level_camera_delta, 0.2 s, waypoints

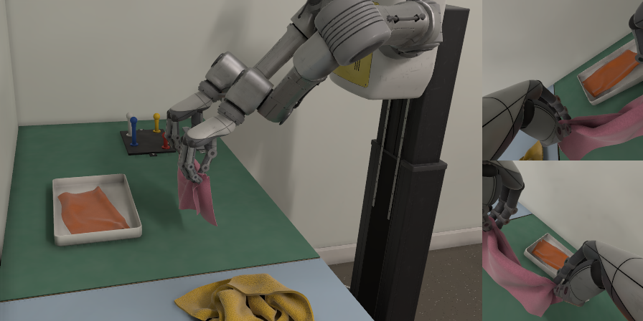R -124 504 1321, -7 100 -2, -92 -7 -39, 0, tips 17 42 134, 25 56 135, 6 55 135, -11 52 132. L -75 503 1151, -5 100 -6, 89 7 45, 1, tips 17 -43 133, 25 -59 135, 6 -60 135, -11 -56 132. Base. Camera 1477, 2 37 93, 100 -5 0

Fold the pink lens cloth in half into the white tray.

R445501504498506505500t500504498i499496499m500498500 L446502504499510506499t500497499i500502499m500501499r500500500
